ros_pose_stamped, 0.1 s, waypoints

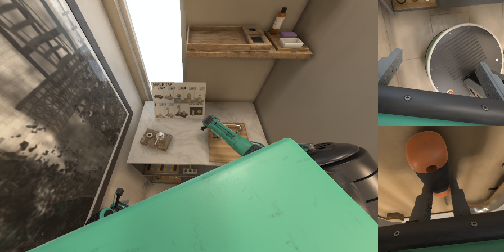R 507 -465 759, -24 -52 -82, 91 -42 0, 26. L 279 199 830, 18 -35 -92, -66 -74 15, 110. Base. Head -23 54. Camera 120 -29 1622, 54 -22 -81, -39 -92 0
right_pose: {position: {x: 0.5074, y: -0.4651, z: 0.7586}, orientation: {x: 0.802, y: 0.516, z: -0.253, w: 0.161}}
right_gripper: {position: 0.0261}
left_pose: {position: {x: 0.2791, y: 0.1993, z: 0.8297}, orientation: {x: 0.920, y: -0.338, z: 0.149, w: 0.135}}
left_gripper: {position: 0.1100}
base: {forward: 0.0000, left: 0.0000, turn_left: 0.000}
head: {pan: -0.396, tilt: 0.950}

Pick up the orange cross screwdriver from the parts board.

right_pose: {position: {x: 0.5097, y: -0.4605, z: 0.7912}, orientation: {x: 0.800, y: 0.518, z: -0.257, w: 0.162}}
right_gripper: {position: 0.0144}
left_pose: {position: {x: 0.2790, y: 0.1992, z: 0.8298}, orientation: {x: 0.920, y: -0.338, z: 0.149, w: 0.135}}
base: {forward: -0.0001, left: -0.0001, turn_left: 0.000}
head: {pan: -0.394, tilt: 0.949}
